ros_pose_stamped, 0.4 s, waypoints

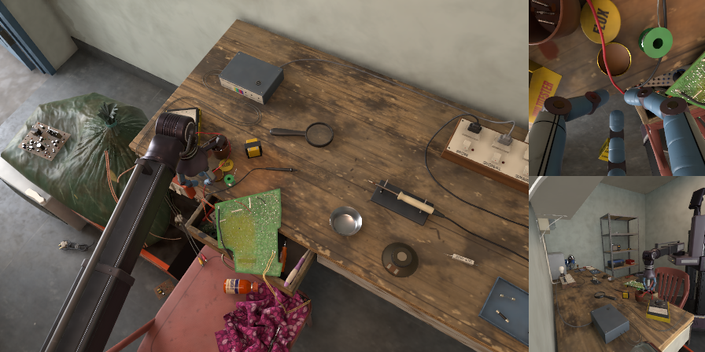R 480 749 41, 0 0 -100, -18 -98 0, 21, tips 0 -19 147, 16 9 146, -16 9 147. Camera 631 169 1059, 2 47 -88, 97 -22 -10
pose: {position: {x: 0.4804, y: 0.7487, z: 0.0409}, orientation: {x: 0.996, y: -0.089, z: 0.001, w: 0.002}}
gripper: {position: 0.0214}
thumb: {thumb_x: 0.0000, thumb_y: -0.0188, thumb_z: 0.1466}
index: {index_x: 0.0163, index_y: 0.0094, index_z: 0.1465}
middle: {middle_x: -0.0160, middle_y: 0.0092, middle_z: 0.1465}

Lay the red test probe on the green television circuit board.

pose: {position: {x: 0.4803, y: 0.7489, z: 0.0208}, orientation: {x: 0.996, y: -0.089, z: 0.001, w: 0.002}}
gripper: {position: 0.0219}
thumb: {thumb_x: 0.0000, thumb_y: -0.0190, thumb_z: 0.1466}
index: {index_x: 0.0166, index_y: 0.0095, index_z: 0.1466}
middle: {middle_x: -0.0163, middle_y: 0.0094, middle_z: 0.1467}
